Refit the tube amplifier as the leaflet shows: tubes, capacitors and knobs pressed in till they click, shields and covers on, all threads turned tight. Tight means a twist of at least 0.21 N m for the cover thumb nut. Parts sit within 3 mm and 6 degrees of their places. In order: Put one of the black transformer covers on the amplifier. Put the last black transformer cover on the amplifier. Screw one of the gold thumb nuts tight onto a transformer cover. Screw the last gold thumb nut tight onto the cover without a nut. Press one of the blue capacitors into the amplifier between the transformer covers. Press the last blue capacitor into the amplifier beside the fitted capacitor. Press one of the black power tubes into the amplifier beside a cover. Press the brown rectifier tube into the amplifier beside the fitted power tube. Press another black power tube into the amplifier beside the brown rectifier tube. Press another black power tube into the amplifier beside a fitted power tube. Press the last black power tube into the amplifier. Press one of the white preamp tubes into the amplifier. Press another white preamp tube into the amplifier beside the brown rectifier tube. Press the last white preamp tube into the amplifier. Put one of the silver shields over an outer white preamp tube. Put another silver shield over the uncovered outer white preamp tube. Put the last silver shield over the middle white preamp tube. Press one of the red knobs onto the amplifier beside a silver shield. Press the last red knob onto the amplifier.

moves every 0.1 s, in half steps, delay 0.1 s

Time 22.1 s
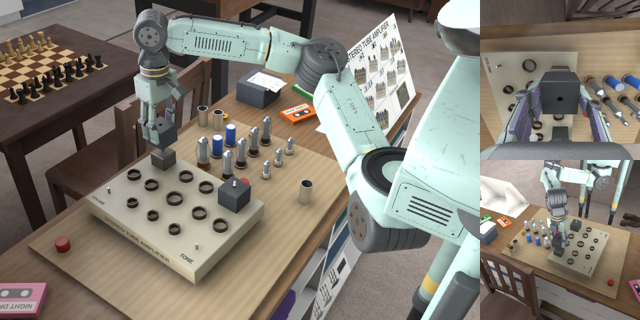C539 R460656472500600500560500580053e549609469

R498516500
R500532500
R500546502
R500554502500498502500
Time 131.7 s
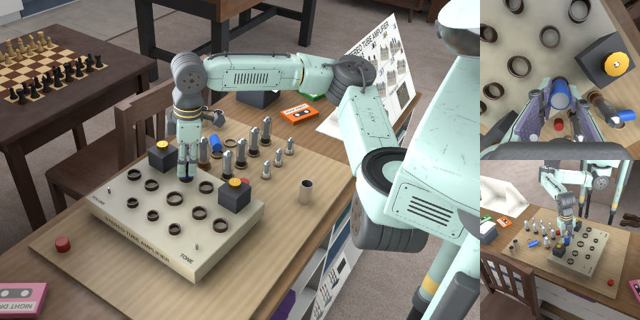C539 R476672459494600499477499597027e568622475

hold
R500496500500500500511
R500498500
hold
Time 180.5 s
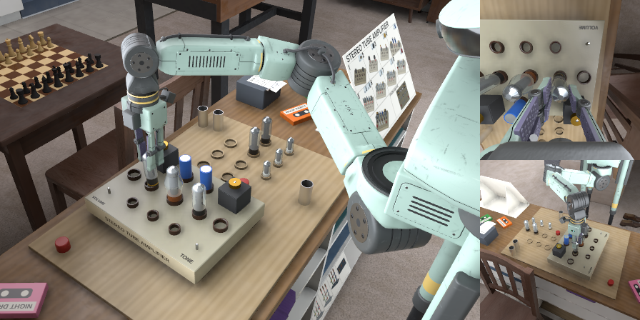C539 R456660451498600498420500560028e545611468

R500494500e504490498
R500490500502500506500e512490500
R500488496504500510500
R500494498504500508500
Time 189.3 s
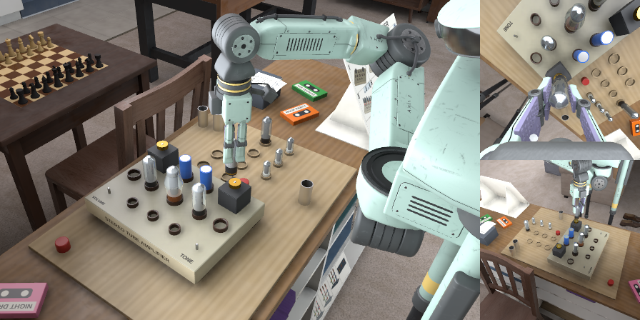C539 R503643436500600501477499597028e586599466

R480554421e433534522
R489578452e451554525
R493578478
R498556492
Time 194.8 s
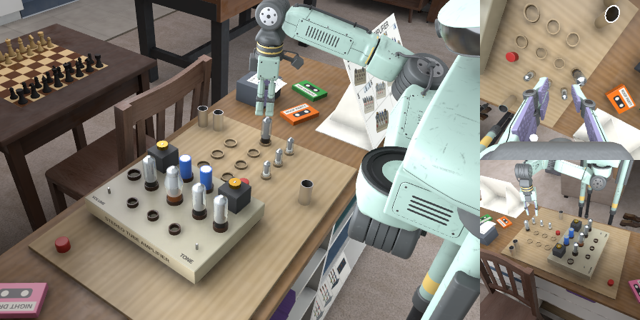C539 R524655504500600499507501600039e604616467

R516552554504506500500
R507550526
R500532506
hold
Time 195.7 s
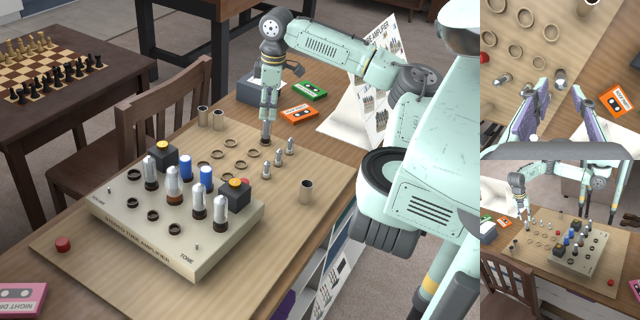C539 R528667516500600500512500599039e604623469

R498546500e500518504
R498554500e504520502
R500548500
R500536500500500500478
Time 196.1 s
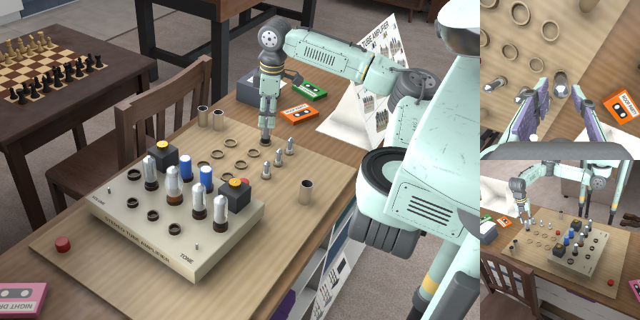C539 R528675516500600500512500599039e604626469

R500520500
R500510500
hold
hold
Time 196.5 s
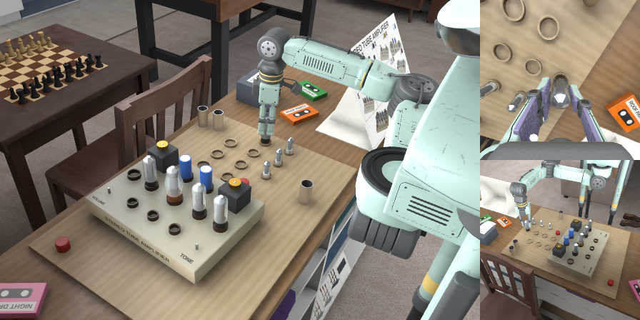C539 R528680516500600500512500599029e605629470

hold
hold
R500476500
R496448498
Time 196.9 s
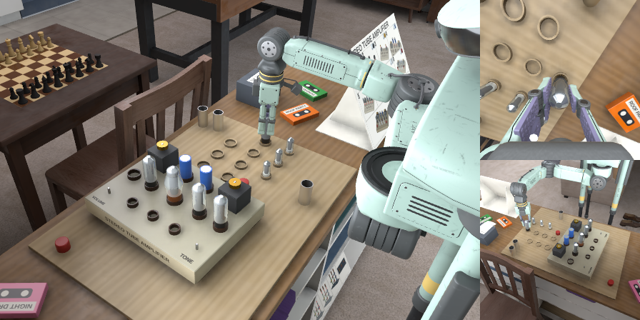C539 R528680516500600500512500599028e605629469

R484420488e482456501
R465410477e472448501
R441420462e458452505
R422442448e448466510
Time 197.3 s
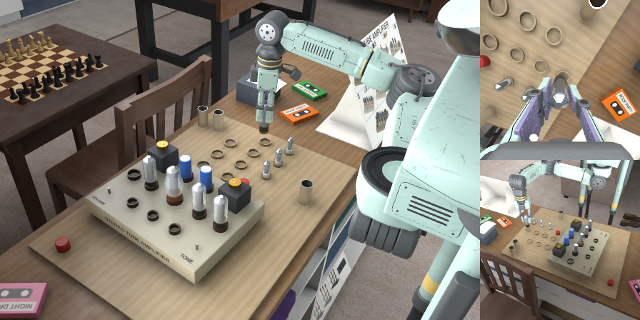C539 R526669515500600500512500599028e602622469

R412462441e440474512
R408470437e438476510
R406474437e430480510
R406474437e426482508
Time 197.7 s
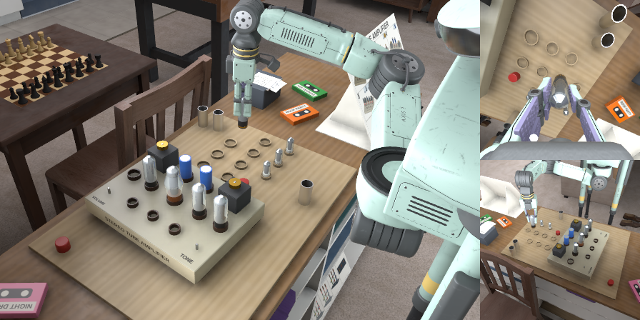C539 R508657503500600500512500599028e590615471

R404474437e424480504
R406474437e422478500
R406476437e418480496
R404474437e414482493
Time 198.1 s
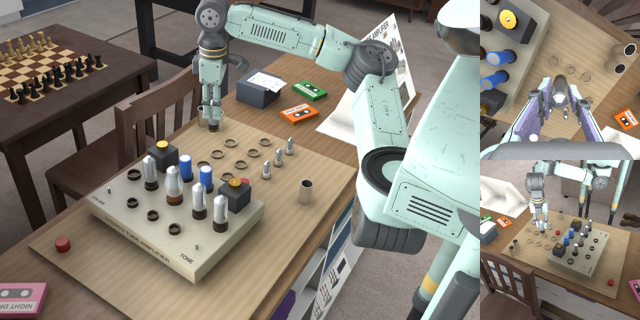C539 R491652491500600500512500599028e575611472

R406476437e414484489
R406474435e411482483
R406474437e409482477
R406478439e409486473
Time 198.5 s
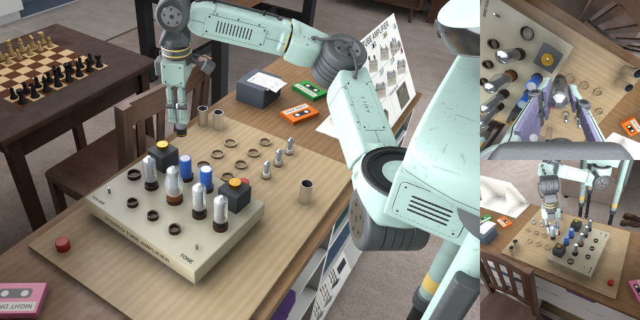C539 R469646476501600500512500599028e556607470

R408494439e411498473
R410516441e417506472
R431550454e439522484
R455576471e468534499
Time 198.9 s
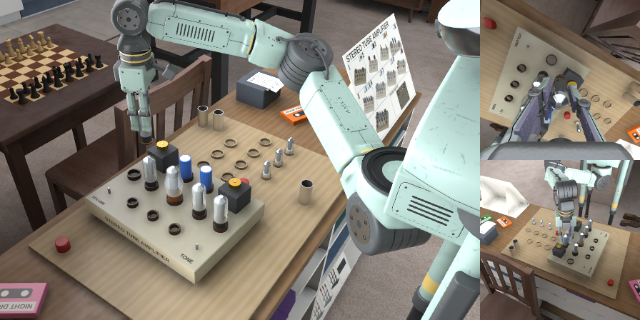C539 R450645464501600500512500599028e538606464

R480576487e490536508
R492558496e500526510
R500532498
hold
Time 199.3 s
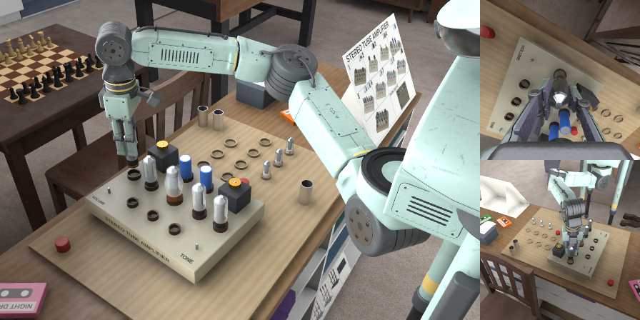C539 R444658459500600500512500599028e533612464

hold
hold
R498506500
R498514500
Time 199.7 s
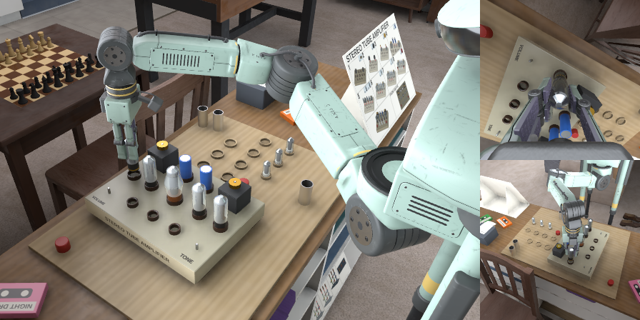C539 R444660459500600500512500599028e533613464

R498520500
R500520500
R500522500
R500522500
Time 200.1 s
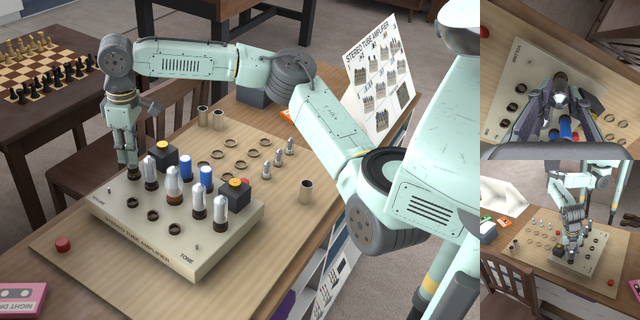C539 R444664459500600500512500599028e533615465

R500524500
R500522500
R500522500
R500520500
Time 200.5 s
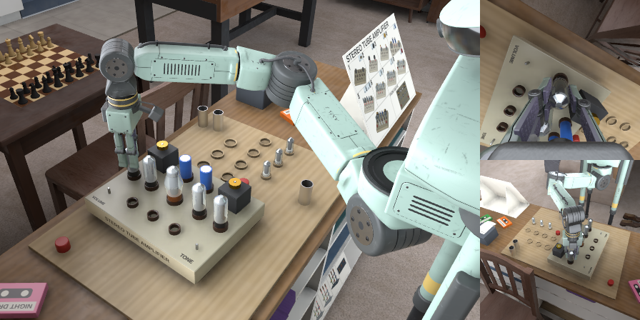C539 R444667459499600501512499599028e534617466

R500508500
R500496500
R500494498e500490496
R500494498
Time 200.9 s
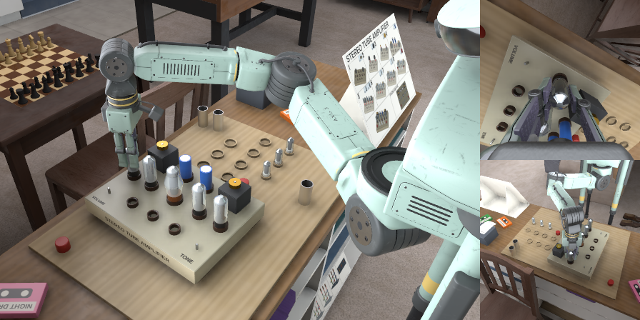C539 R444667460500600500512500599028e534617466

hold
hold
R500496498500500500511
hold
R500498498
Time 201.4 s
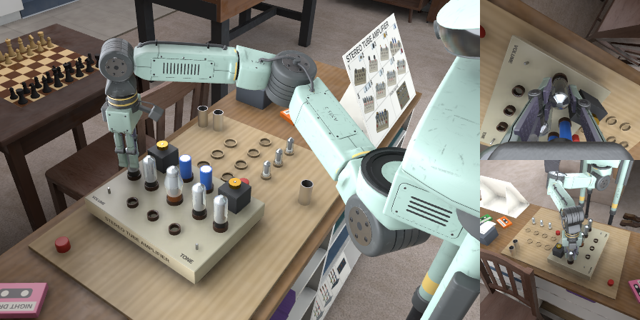C539 R444666460500600500512500599029e534616465

hold
hold
hold
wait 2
R500476502
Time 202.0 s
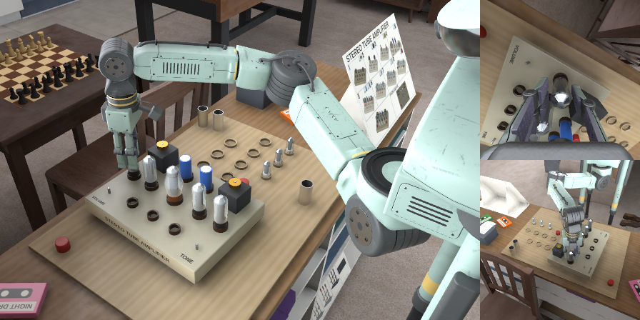C539 R444666459500600500512500599039e534616465

R502450502
R504418500e498460486
R514406502e504452486
R540410509e530454497
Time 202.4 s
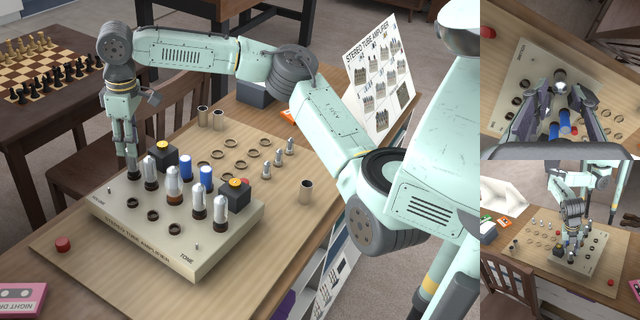C539 R444657459500600500512500599039e533612464

R571432516e560466512
R593474521e587486525
R605506525500500500494e603502533
R607530525e607512531
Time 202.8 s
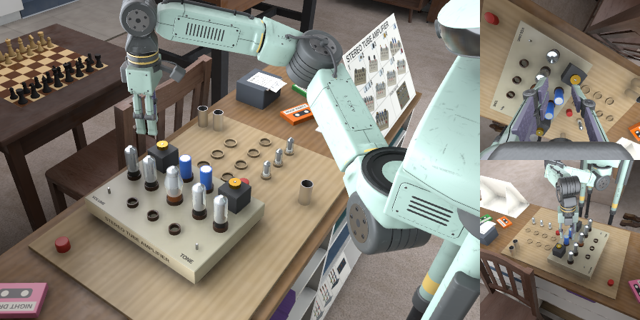C539 R459644463499600501512500599039e544605466

R607536525498500498500
R609540525
R605538523
R607540523e608524505
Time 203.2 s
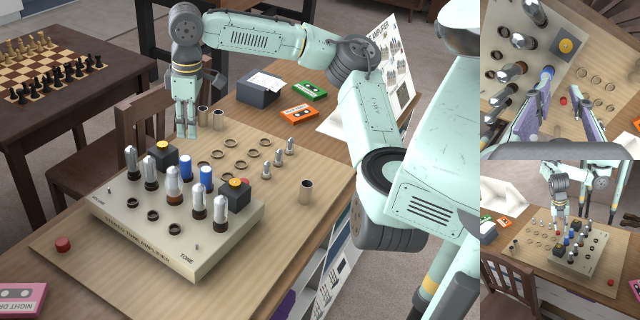C539 R481651468499600500512500599033e566608471

R607538523e606522497
R607538525e606526491
R607536525e604528485
R605536523
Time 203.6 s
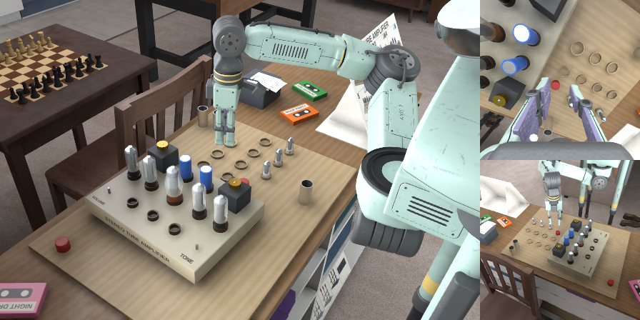C539 R502658473499600500512500599033e589613471

R605538523
R595550521
R575556516
R544558509e545528483
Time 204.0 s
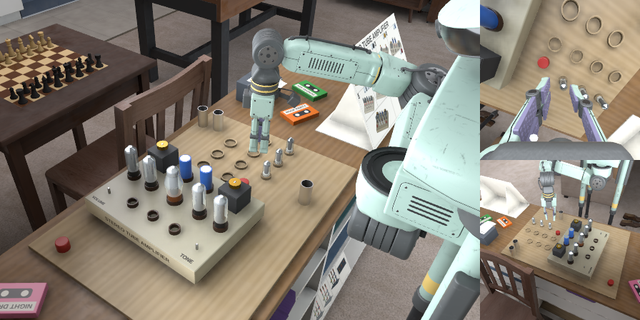C539 R521666477499600500512500599033e609621466

R520548505e518520493
R506530502e508510498
Re502506500
hold
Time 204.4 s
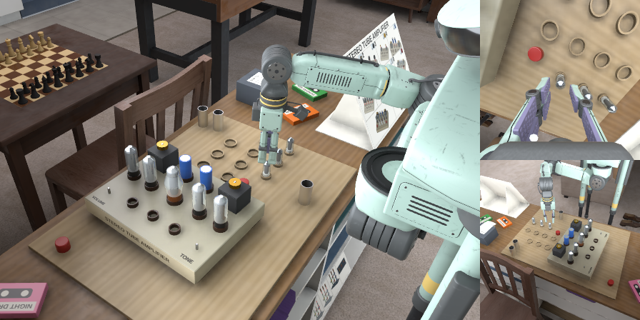C539 R527676478500600500512500599033e615626464

hold
R498524500
R500548500
R500560498
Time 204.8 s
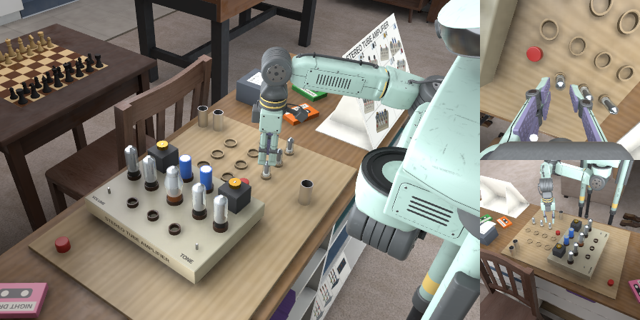C539 R527678478500600500512500599033e615627464

R500552498500500500476
R500534500
R500516500
R500504500e504492498
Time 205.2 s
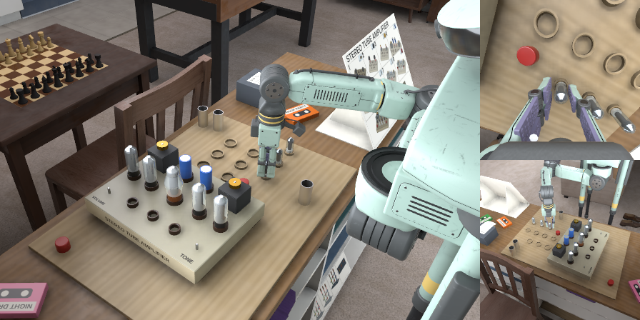C539 R527687478500600499512501599024e616633465

Re504490498
hold
hold
hold
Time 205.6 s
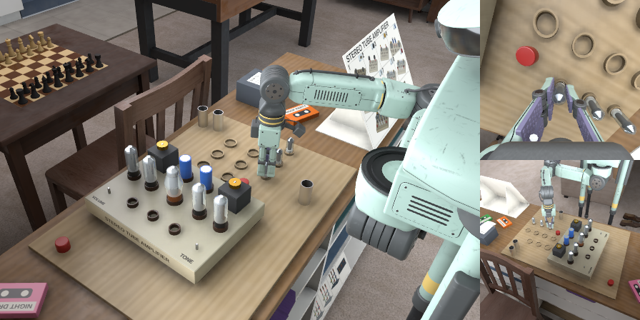C539 R527688478500600500512500599019e616632464

hold
R500476500
R498450498
R494420492
R485408482
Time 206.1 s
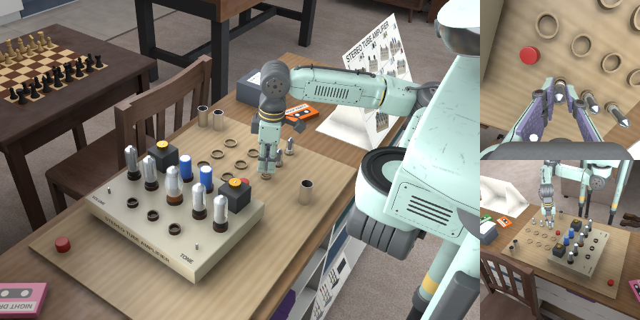C539 R527683478500600500512500599019e616630464

R471406467e468446507
R456414449e456440509
R444432436e444446514
R436448426500500500500e436454516
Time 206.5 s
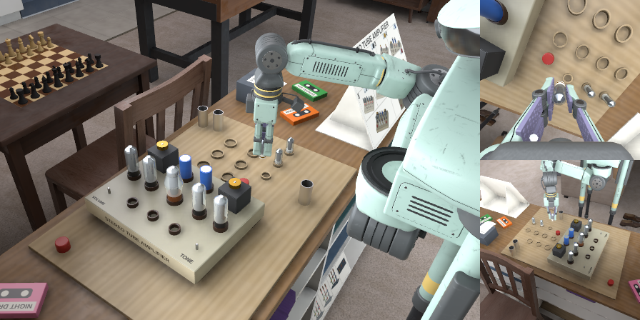C539 R521665472500600500512500599019e610620466

R432460420e428458516
R432466420e424458512
R430466418e420458508
R432466420e418460504
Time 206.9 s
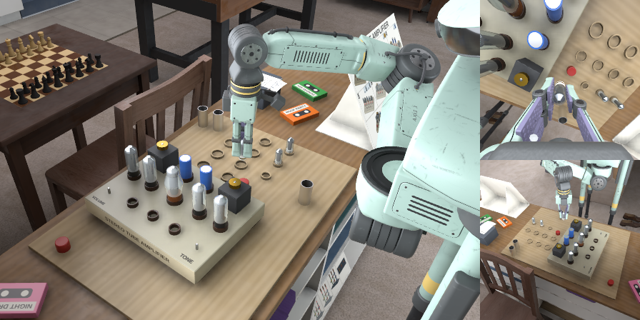C539 R508655456501600501512499599019e595610468

R430464418e414458499
R432466420e412466497
R430466418e398488501
R430468420e396492497
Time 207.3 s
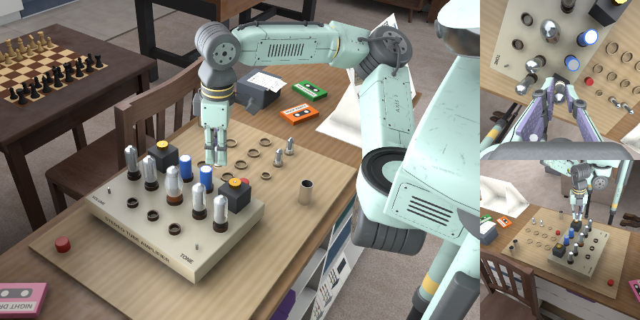C539 R496649441501600500512500599019e578602468

R428478418e396488489
R432494420e396504489
R444534434e412528497
R456572449e436538502
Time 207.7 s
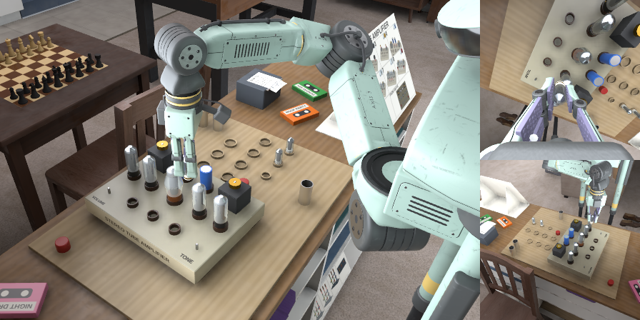C539 R480643422501600500512499599019e556600467

R477594473e468538509
R492596490e488542514
R500582500e500536514
R500560502e502526510
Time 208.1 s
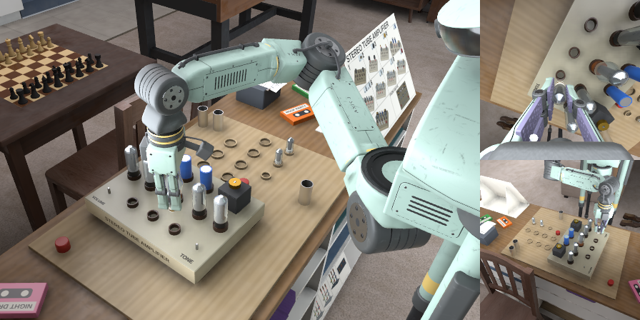C539 R474657415501600500512499599019e546608468

R500528502
hold
hold
R502500500
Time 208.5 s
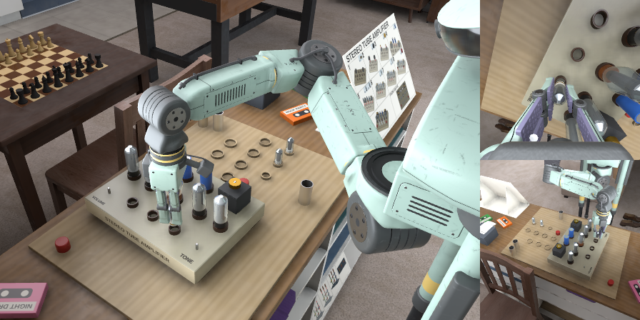C539 R474668415500600500512500599019e546611469

hold
R500508500
R498514502
R500518502
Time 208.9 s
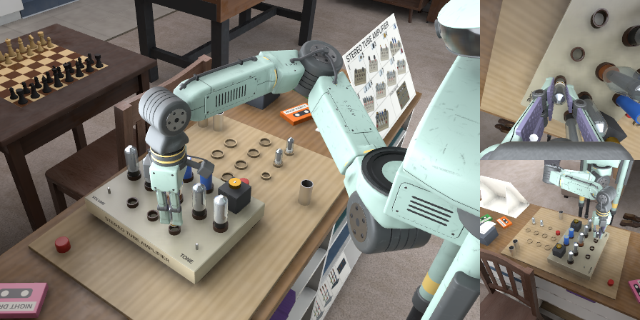C539 R474668416500600500512500599019e546612469

R500520500
R500522500
R500522500
R500520500
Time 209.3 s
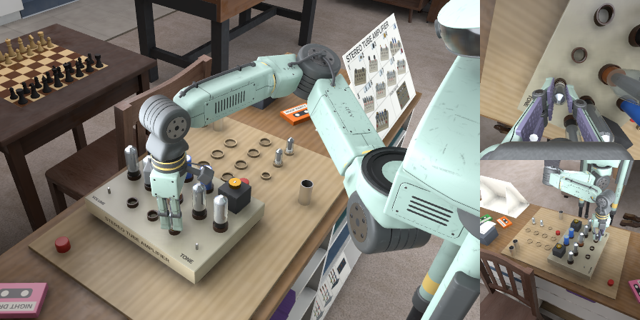C539 R474673416500600500512500599019e546614469

R500520500
R500520500
R500516500
R500506500
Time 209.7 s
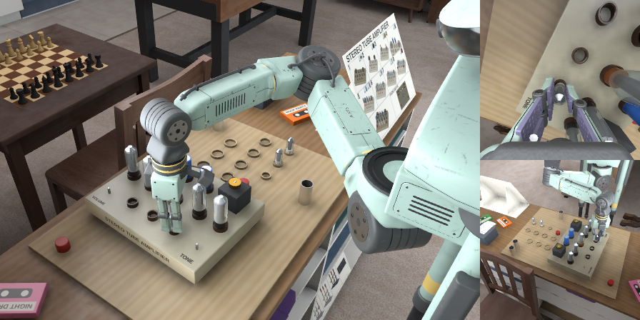C539 R474674416500600500512500599019e546615470

R500496500
R500494500
hold
hold
R500496500500500500511e502490498
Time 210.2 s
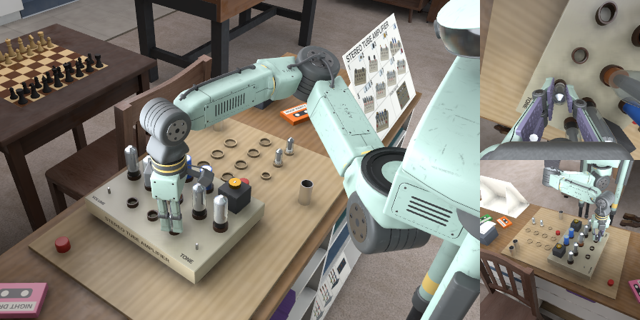C539 R474674416500600500512500599019e546615470

R500498500
hold
hold
hold
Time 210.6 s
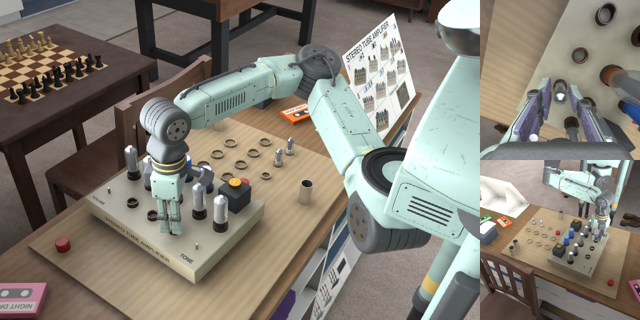C539 R474674416500600500512500599030e546614470

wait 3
R500476500
R500448500
R502416502
R508404508e514456488
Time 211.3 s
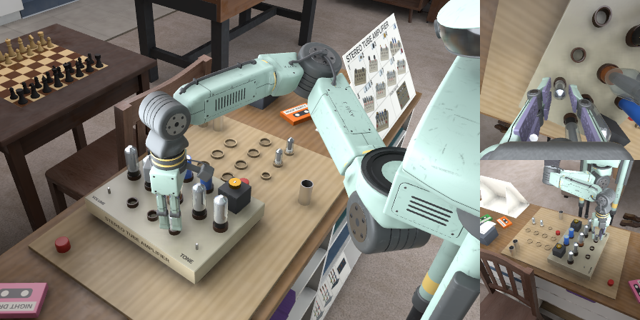C539 R474671416500600500512500599030e547612469

R523402527e536458493
R539418549e558472502
R556456568
R568488582
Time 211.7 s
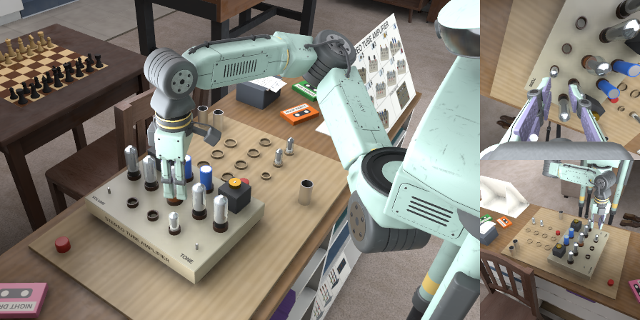C539 R477652419500600500512500599030e553605468

R575514590e601534521
R575524590e600538515
R573526588e604518501
R571526586e604508491
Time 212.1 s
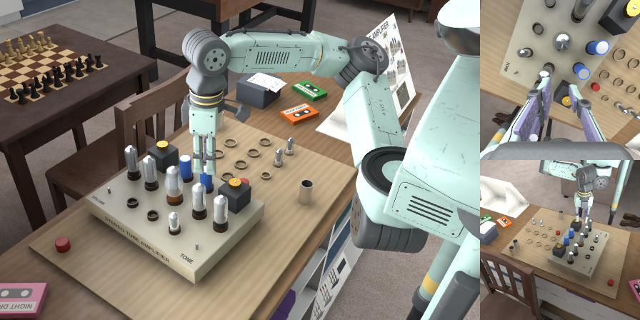C539 R492650438500600500512501599030e573611472

R571524586e598512487
R571524586e590520485
R573526588e589504475
R573526588e583502471
